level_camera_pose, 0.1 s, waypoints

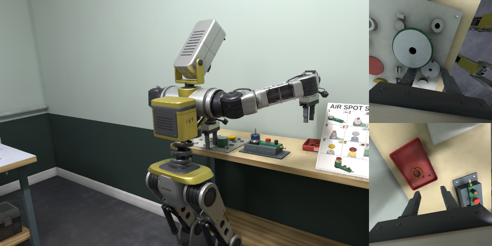R 594 383 1514, 0 100 0, -73 0 -69, 50. L 115 523 1629, 0 100 0, -62 0 -79, 58. Base. Camera 536, -1 23 97, 100 6 0
R649596628500600500427500431050 L529631657500600500438500421058 B500500500

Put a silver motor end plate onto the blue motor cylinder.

R648596629500600500427500431050 L529631657500600500439500421035
